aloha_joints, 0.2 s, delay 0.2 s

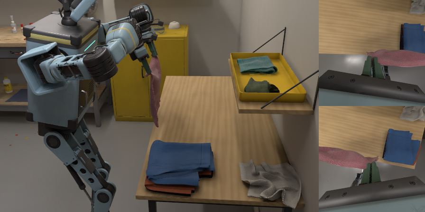R joints 116 37 -82 121 92 -89 62, 400 -97 1184, 32 14 -94, 40 -92 0, 3. L joints 107 41 -71 124 88 -101 72, 399 145 1183, 33 -6 -94, -18 -98 0, 6. Torso joints 504. Base. Camera 630 -1508 1717, -12 89 -45, 99 11 -4
[1.862, 0.710, -1.236, 2.168, 1.528, -1.758, 1.252, 0.05, 2.031, 0.640, -1.433, 2.118, 1.598, -1.547, 1.090, 0.02, 0.504, 0.000, 0.000, 0.000]

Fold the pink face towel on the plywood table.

[1.862, 0.701, -1.240, 2.157, 1.525, -1.758, 1.249, 0.07, 2.027, 0.645, -1.434, 2.113, 1.597, -1.544, 1.079, 0.00, 0.504, -0.062, 0.039, -0.001]
